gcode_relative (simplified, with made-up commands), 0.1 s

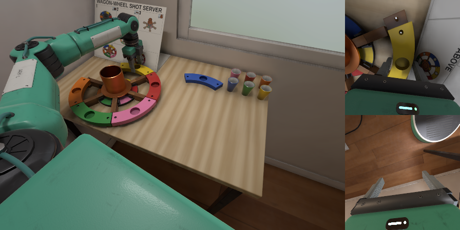R 337 -469 968, 0 0 -100, 0 100 0, 110. L 640 582 836, 0 -1 -100, 99 16 0, 61. Base. Head 32 50. Camera 119 41 1316, 54 33 -77, 52 -85 0

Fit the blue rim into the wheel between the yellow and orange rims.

T2 G91 G1 X-0.2 Y-6.0 Z14.7
